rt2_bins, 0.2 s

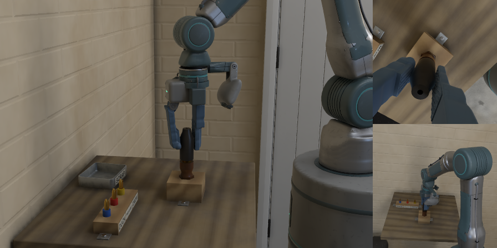R 337 297 125, 0 0 -100, -76 -65 1, 30. Camera -118 1258 449, 43 -87 -25, -90 -44 0

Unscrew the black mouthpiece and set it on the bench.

0 133 125 128 129 129 217 253
